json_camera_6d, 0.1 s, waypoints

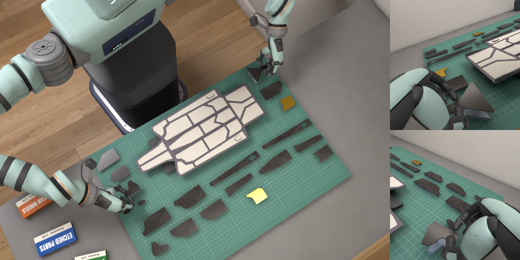R -192 187 958, 37 -9 93, 69 69 -21, 4, tips 15 26 90, 15 49 91, 6 36 56. L 216 -193 1064, -41 50 76, -52 -81 25, 4, tips 15 -26 90, 16 -49 92, 5 -37 56. Base. Camera 1016, 0 -27 -96
{"right": {"position": [-0.192, 0.187, 0.958], "rotation": [0.621, -0.717, -0.315, 0.691, 0.691, -0.212], "gripper": 0.004, "thumb": [0.015, 0.026, 0.090], "index": [0.015, 0.049, 0.091], "middle": [0.006, 0.036, 0.056]}, "left": {"position": [0.216, -0.193, 1.064], "rotation": [-0.746, 0.293, -0.598, -0.523, -0.814, 0.253], "gripper": 0.004, "thumb": [0.015, -0.026, 0.090], "index": [0.016, -0.049, 0.092], "middle": [0.005, -0.037, 0.056]}, "base": [0.000, 0.000, 0.000]}

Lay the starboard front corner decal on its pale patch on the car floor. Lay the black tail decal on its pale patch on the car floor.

{"right": {"position": [-0.167, 0.183, 0.934], "rotation": [0.818, -0.415, -0.398, 0.328, 0.905, -0.271], "gripper": 0.000, "thumb": [0.015, 0.030, 0.089], "index": [0.015, 0.046, 0.090], "middle": [0.006, 0.037, 0.054]}, "left": {"position": [0.208, -0.185, 1.036], "rotation": [-0.745, 0.298, -0.597, -0.524, -0.815, 0.247], "gripper": 0.000, "thumb": [0.015, -0.030, 0.089], "index": [0.016, -0.046, 0.090], "middle": [0.005, -0.037, 0.055]}, "base": [0.000, -0.001, 0.001]}
